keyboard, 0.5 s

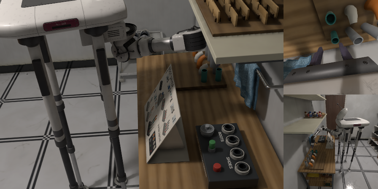R 363 922 1580, 20 98 0, -2 0 100, 53. Base. Camera 1091, -4 58 81, 100 7 0

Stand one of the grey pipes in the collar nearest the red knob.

> d18 f1 w86 l2
